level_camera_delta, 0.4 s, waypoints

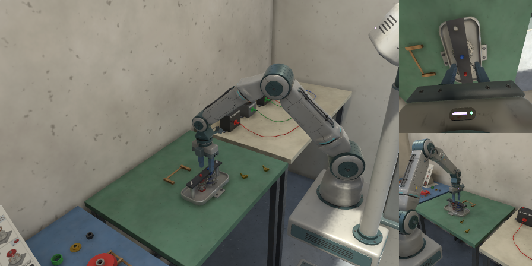R -34 855 1179, 0 100 0, 74 0 -68, 44. Base. Camera 970, -4 50 86, 100 7 0

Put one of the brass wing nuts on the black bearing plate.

R575499527500550500489 B500500500
